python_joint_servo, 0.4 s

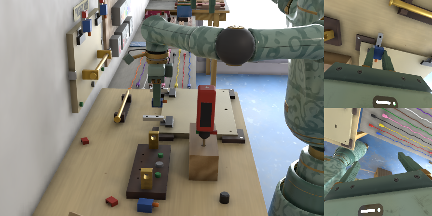R joints 124 65 -86 105 -130 146 -49, 438 -344 281, -1 1 -100, 57 -82 -1, 110. L joints 103 29 -95 81 -120 104 21, 572 160 93, 0 0 -100, 2 -100 0, 23. Torso joints 269. Base. Camera 473 1430 593, 6 -92 -38, -100 -7 0
right.servo_j([2.167, 1.127, -1.492, 1.837, -2.277, 2.550, -0.848])
right.gripper.move(0.110)
left.servo_j([1.803, 0.510, -1.666, 1.420, -2.088, 1.820, 0.359])
left.gripper.move(0.023)
torso.move(0.269)
base.move(0.000, 0.000, 0.000)

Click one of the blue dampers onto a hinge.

left.servo_j([1.794, 0.508, -1.667, 1.418, -2.091, 1.812, 0.362])
left.gripper.move(0.017)
